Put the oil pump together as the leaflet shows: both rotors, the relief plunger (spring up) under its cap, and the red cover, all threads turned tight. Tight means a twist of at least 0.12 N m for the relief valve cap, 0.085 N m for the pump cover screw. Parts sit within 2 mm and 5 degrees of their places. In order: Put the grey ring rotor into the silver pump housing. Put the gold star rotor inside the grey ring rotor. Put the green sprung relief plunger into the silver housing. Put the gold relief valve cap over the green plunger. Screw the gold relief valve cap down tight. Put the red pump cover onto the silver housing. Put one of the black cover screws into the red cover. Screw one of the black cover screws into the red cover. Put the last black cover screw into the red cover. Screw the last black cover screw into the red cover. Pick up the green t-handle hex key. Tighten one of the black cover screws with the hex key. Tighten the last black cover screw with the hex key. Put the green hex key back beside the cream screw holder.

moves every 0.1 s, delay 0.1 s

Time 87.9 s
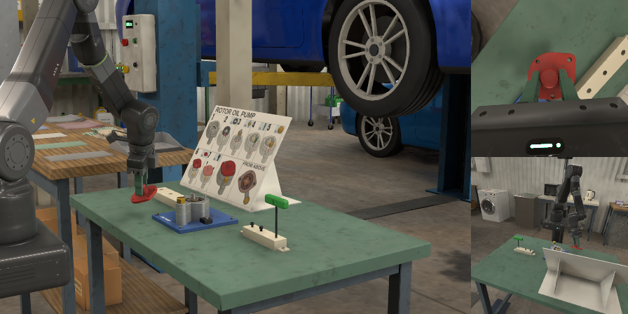C511 R432607685496596529500471596029e402474627

R518486491495456479500
R519487491494456480500
R519488490492456481500
R519488490491456482500
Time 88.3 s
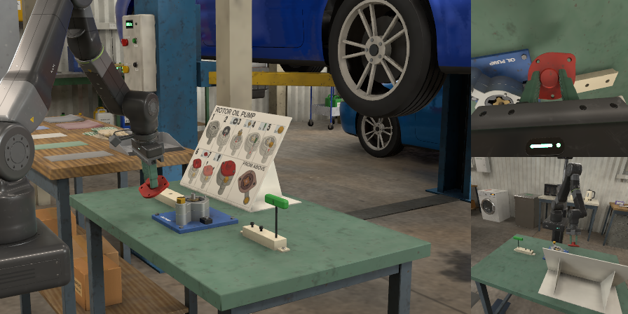C511 R441602681508597521433489574029e401472624

R519489490490455483500
R520489490488455484500
R520489490487456484500
R521490490485456485500
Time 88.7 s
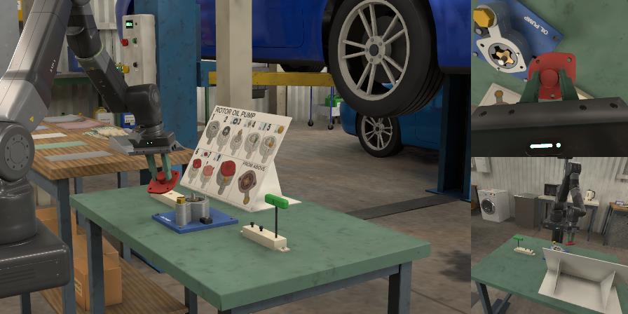C511 R448598678518597514404515523029e401471623

R520491490484456486500
R521492490483456488500
R521493490481456489500
R521495489479457489500
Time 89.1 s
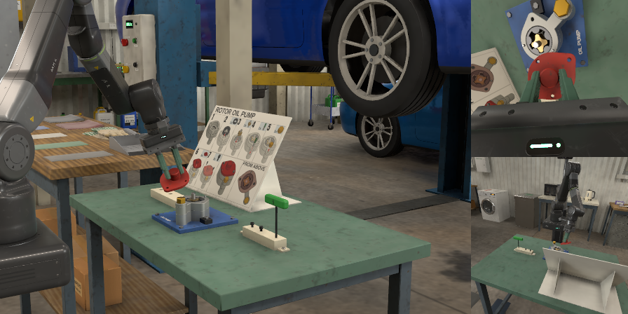C511 R459595674532595505421530446029e403471622

R521496489479457490500
R521500489478459492500
R520505490478462493500
R514509493483470494500
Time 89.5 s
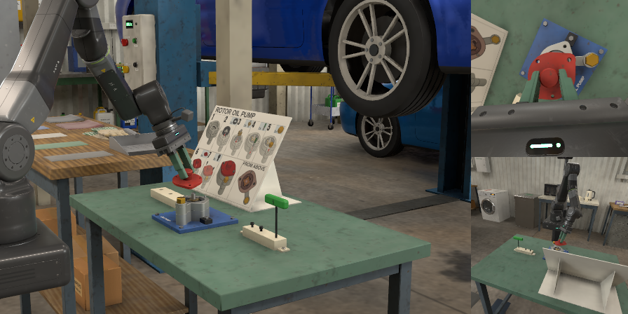C511 R468595670543590498472511405029e406473624

R507511496489480496500
R502507497494490498500
hold
hold
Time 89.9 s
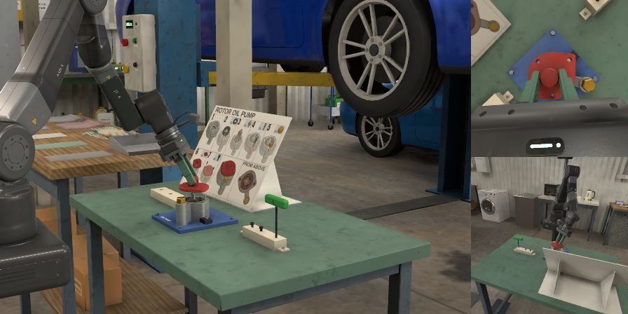C511 R470599669547588496491501400029e408475626

R500499499
R500501499
R500504499
R499505499500501501500
R499504499
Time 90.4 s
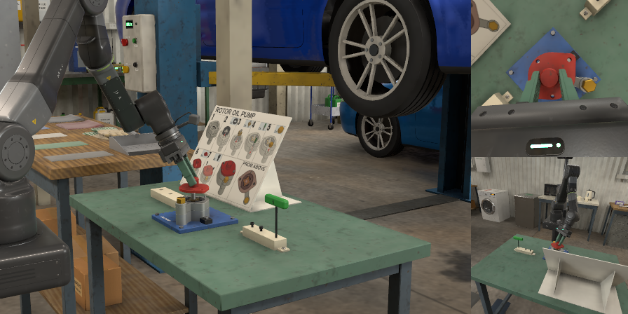C511 R470600669547588496490501400029e408476627

R499504499
R500504499
R500504499
R500504498
